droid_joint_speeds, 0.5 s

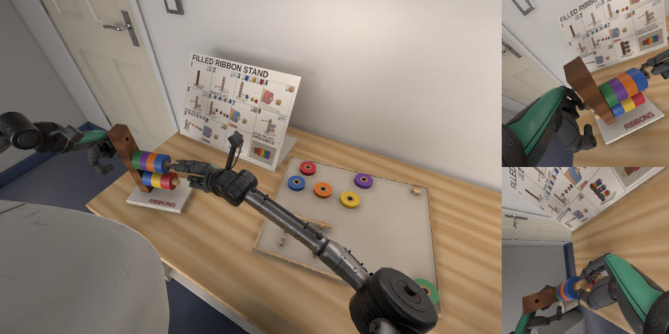R joints 72 27 -68 99 58 -33 133, 574 147 141, 1 100 3, 72 1 -70, 13, tips 14 33 123, 23 61 125, 6 61 125, -10 43 56, -22 41 51. L joints 99 81 -78 110 82 -59 32, 560 318 137, -1 -18 -98, -100 5 0, 19, tips 17 -23 106, 17 -71 108, 7 -44 74, -10 -40 66, -21 -39 59. Torso joints 148. Base. Camera 178 -152 601, 67 17 -72, 20 -98 -4

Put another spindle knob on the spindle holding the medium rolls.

[0.00, -0.02, -0.01, -0.03, 0.04, 0.02, -0.04, 1.00, 0.000, 0.000, 0.000, 0.000, 0.000, 0.000, 0.000, 0.000, 0.000, 0.000, 0.000, 0.000, 0.000, 0.000, 0.000, 0.00, 0.00, 0.00, 0.00, 0.00, 0.00, 0.00, 0.80, 0.000, 0.000, 0.000, 0.000, 0.000, -0.002, 0.000, 0.000, 0.000, 0.000, 0.000, 0.000, 0.000, 0.000, 0.000, 0.000, 0.000, 0.000, 0.000]
